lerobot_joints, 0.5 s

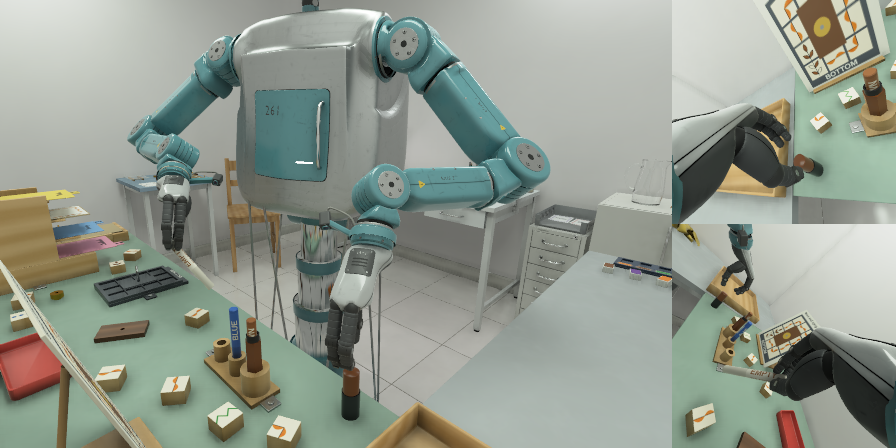R joints 28 49 -66 128 6 -42 38, 374 -80 179, 31 18 -93, 64 68 35, 8, tips 15 35 125, 22 57 125, 5 59 125. L joints 4 46 -27 116 11 -68 56, 407 307 110, 0 0 -100, -97 -24 0, 42, tips 15 -18 124, 24 -75 125, 6 -75 125. Torso joints 437. Base. Camera 803 512 417, -83 -48 -28, -50 87 1
{"right_j1.pos": 28.0, "right_j2.pos": 49.0, "right_j3.pos": -65.9, "right_j4.pos": 127.6, "right_j5.pos": 6.0, "right_j6.pos": -42.2, "right_j7.pos": 37.8, "right_grip.pos": 8, "right_thumb_x.pos": 15.4, "right_thumb_y.pos": 35.3, "right_thumb_z.pos": 124.6, "right_index_x.pos": 21.5, "right_index_y.pos": 57.0, "right_index_z.pos": 125.3, "right_middle_x.pos": 4.8, "right_middle_y.pos": 58.9, "right_middle_z.pos": 124.6, "left_j1.pos": 3.6, "left_j2.pos": 46.1, "left_j3.pos": -26.8, "left_j4.pos": 116.1, "left_j5.pos": 10.7, "left_j6.pos": -68.5, "left_j7.pos": 56.0, "left_grip.pos": 44, "left_thumb_x.pos": 14.6, "left_thumb_y.pos": -17.9, "left_thumb_z.pos": 124.4, "left_index_x.pos": 23.7, "left_index_y.pos": -75.3, "left_index_z.pos": 125.1, "left_middle_x.pos": 6.3, "left_middle_y.pos": -75.1, "left_middle_z.pos": 125.0, "t1.pos": 436.9, "forward.pos": 0.0, "left.pos": 0.0, "turn_left.pos": 0.0}

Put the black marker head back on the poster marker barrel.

{"right_j1.pos": 28.0, "right_j2.pos": 49.0, "right_j3.pos": -65.9, "right_j4.pos": 127.7, "right_j5.pos": 6.0, "right_j6.pos": -42.2, "right_j7.pos": 37.8, "right_grip.pos": 0, "right_thumb_x.pos": 18.1, "right_thumb_y.pos": 46.6, "right_thumb_z.pos": 121.3, "right_index_x.pos": 20.7, "right_index_y.pos": 48.3, "right_index_z.pos": 121.7, "right_middle_x.pos": 4.0, "right_middle_y.pos": 56.3, "right_middle_z.pos": 123.1, "left_j1.pos": 2.2, "left_j2.pos": 43.7, "left_j3.pos": -28.0, "left_j4.pos": 109.6, "left_j5.pos": 7.4, "left_j6.pos": -62.2, "left_j7.pos": 56.1, "left_grip.pos": 36, "left_thumb_x.pos": 15.7, "left_thumb_y.pos": -21.9, "left_thumb_z.pos": 123.9, "left_index_x.pos": 23.7, "left_index_y.pos": -73.0, "left_index_z.pos": 125.1, "left_middle_x.pos": 6.3, "left_middle_y.pos": -73.0, "left_middle_z.pos": 125.1, "t1.pos": 436.9, "forward.pos": -0.2, "left.pos": 0.1, "turn_left.pos": 0.0}
